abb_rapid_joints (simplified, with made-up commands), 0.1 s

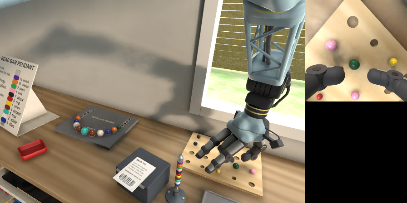R joints 35 66 21 68 -23 54 -144, 821 -323 45, -4 4 -100, -69 72 6, 31, tips 0 -28 158, 30 124 157, 0 26 160, -30 124 157. Torso joints 633. Camera 277 -290 480, 79 42 -44, 48 -87 3
MoveAbsJ [34.7,65.8,21.2,67.5,-22.5,53.7,-144.3], v10, fine, tool0;
g_MoveTo 31.2;
Set_thumb [0.0,-28.3,157.9];
Set_index [30.3,124.2,157.4];
Set_middle [0.0,26.2,159.8];
Set_ring [-30.3,124.2,157.0];
Set_torso [633.5];

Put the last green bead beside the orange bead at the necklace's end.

MoveAbsJ [34.4,67.2,20.9,67.1,-22.9,52.6,-144.1], v150, fine, tool0;
g_MoveTo 24.5;
Set_thumb [0.0,-25.9,157.9];
Set_index [30.3,124.5,157.1];
Set_middle [0.0,21.2,159.8];
Set_ring [-30.3,124.3,156.9];
